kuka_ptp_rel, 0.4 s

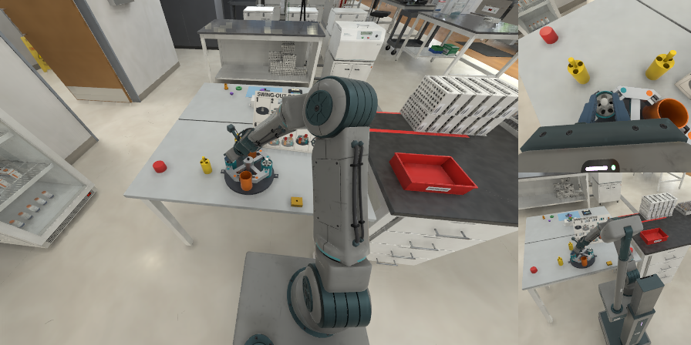R joints -7 35 28 109 -134 -6 -76, 562 356 119, 35 55 -76, 84 -54 -1, 28. Torso joints 532. Base. Head 6 50. Camera 1 158 690, 64 7 -77, 11 -99 0

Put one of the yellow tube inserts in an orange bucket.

PTP_REL {A1 -4.29, A2 -1.05, A3 0.48, A4 -2.61, A5 2.18, A6 1.54, A7 2.05}
